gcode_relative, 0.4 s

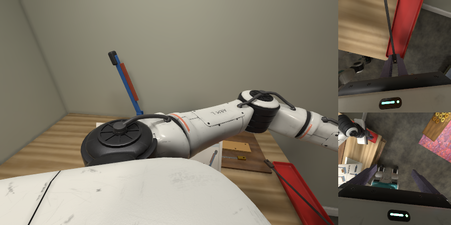R 435 -72 460, 0 0 -100, 0 -100 0, 128. L 565 159 86, 0 0 -100, 100 8 0, 16. Base. Head 80 32. Camera 86 88 565, 15 83 -53, 98 -18 0

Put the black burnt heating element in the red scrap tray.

T2 G91 G1 X-6.2 Y-27.7 Z-15.8 A0.0 B0.0 C-20.1 S0.0
